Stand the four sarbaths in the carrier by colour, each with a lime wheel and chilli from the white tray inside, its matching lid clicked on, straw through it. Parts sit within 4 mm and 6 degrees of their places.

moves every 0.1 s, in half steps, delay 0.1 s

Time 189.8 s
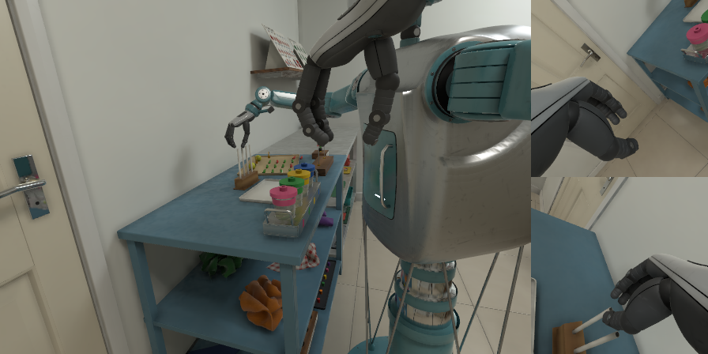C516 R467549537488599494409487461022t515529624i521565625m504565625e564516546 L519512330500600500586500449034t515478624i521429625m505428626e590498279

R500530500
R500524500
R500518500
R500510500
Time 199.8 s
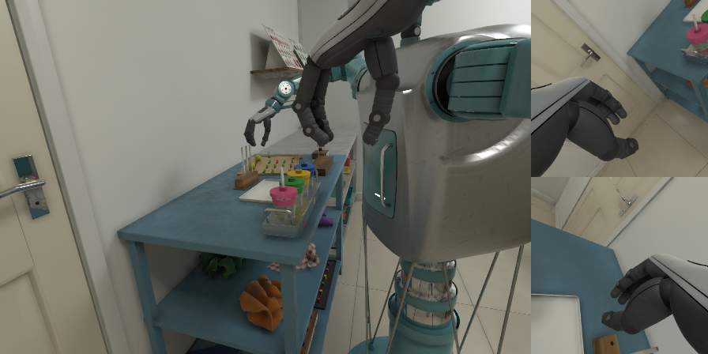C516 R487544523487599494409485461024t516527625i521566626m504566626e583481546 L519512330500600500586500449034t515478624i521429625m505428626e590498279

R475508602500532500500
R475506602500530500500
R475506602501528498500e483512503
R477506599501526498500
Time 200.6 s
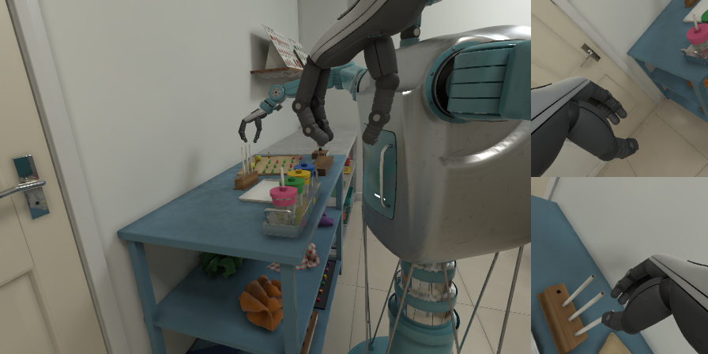C516 R478547559486599498401486494024t516527625i521566626m504566626e577489548 L519512330500600500586500449034t515478624i521429625m505428626e590498279

hold
hold
hold
R498516499503500500500t500501500i500499500m500499500
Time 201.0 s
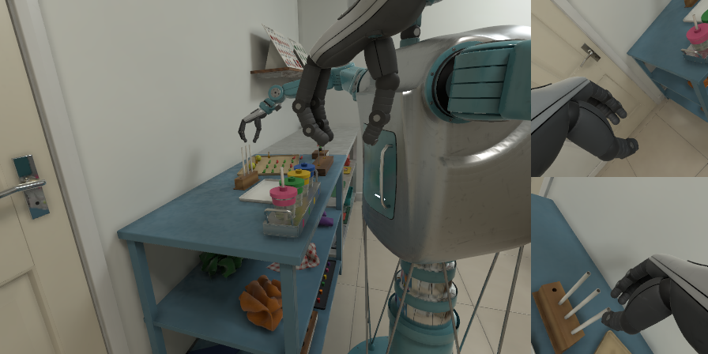C516 R478547560486599498401486495024t516527625i521566626m504566626e577490548 L519512330500600500586500449034t515478624i521429625m505428626e590498279

R497530498
R498534499502500501500
R500530500
R498522499
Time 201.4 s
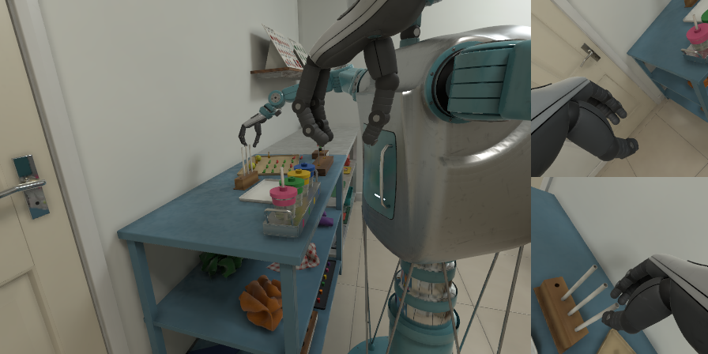C516 R478552560486599500401486495022t516528625i521565626m504565626e576491548 L519512330500600500586500449034t515478624i521429625m505428626e590498279

R500518500
R500510500
hold
hold
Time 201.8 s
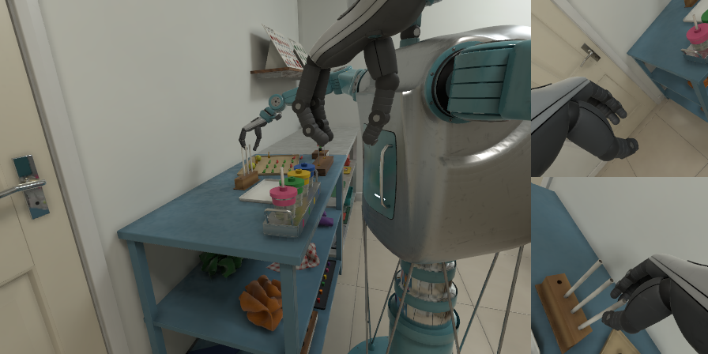C516 R478556560486599500401486495022t516528625i521565626m504565626e576493549 L519512330500600500586500449034t515478624i521429625m505428626e590498279

Rt499504500i500496500m500496500
Rt499506500i500494500m500494500
Ri500494500
Rt500506500i500494500m500494500
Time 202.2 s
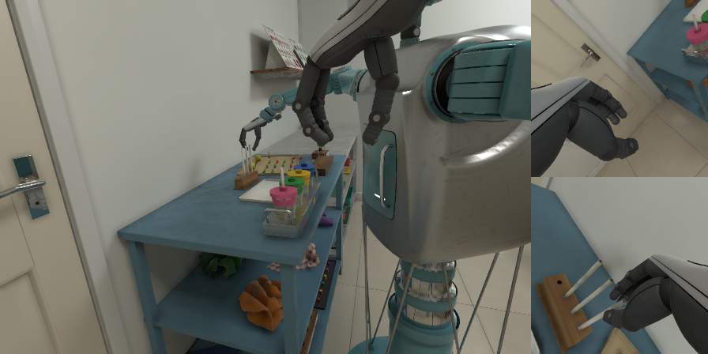C516 R478555560486599500401486495014t515532625i521561626m504561626e576493549 L519512330500600500586500449034t515478624i521429625m505428626e590498279

Rt500506500i500494500m500494500
Rt500506500i500494500m500494500
Rt500506499i500493499m500494499
Rt500503499i500497499m500498499
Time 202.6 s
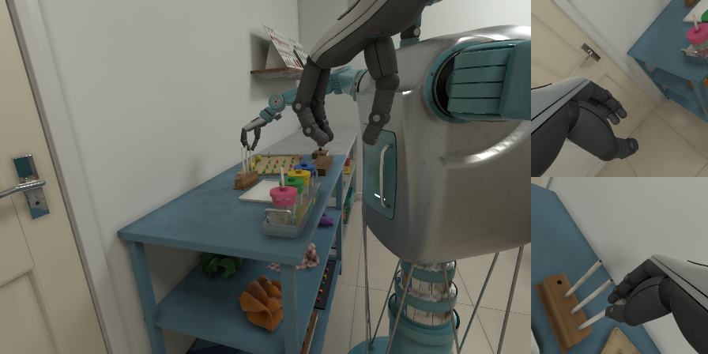C516 R478555560486599500401486495002t515538625i521555626m504555626e576493549 L519512330500600500586500449034t515478624i521429625m505428626e590498279

Rt500504498i500497498
Rt500504498i500499499
Rt500505499i500498500m500497499
hold
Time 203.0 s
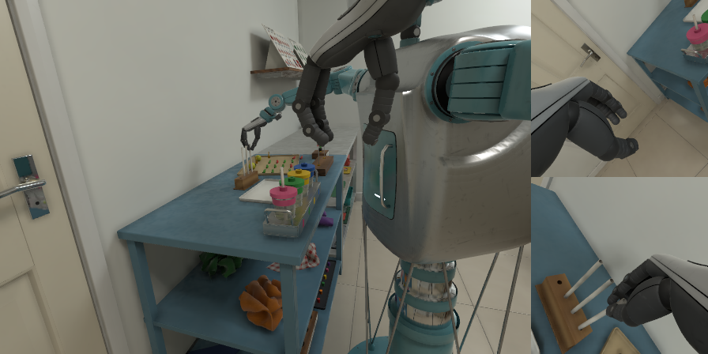C516 R478555560486599500401486495000t515539624i521552625m504555626e576493549 L519512330500600500586500449034t515478624i521429625m505428626e590498279

R500496500
R500482500
R501462498
R505440493500494500500
